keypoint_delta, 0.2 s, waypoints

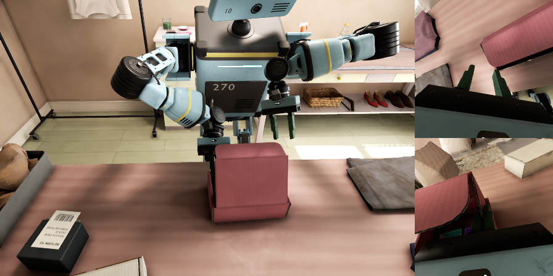R 32 555 536, 3 44 -90, -100 4 -1, 2. L 253 453 611, 17 86 -48, -79 41 45, 42. Base. Camera 687, 1 61 79, 100 -1 0

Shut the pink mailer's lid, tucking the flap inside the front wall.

R500501500495499500504498500 L475473471505514545494513511 B500500500
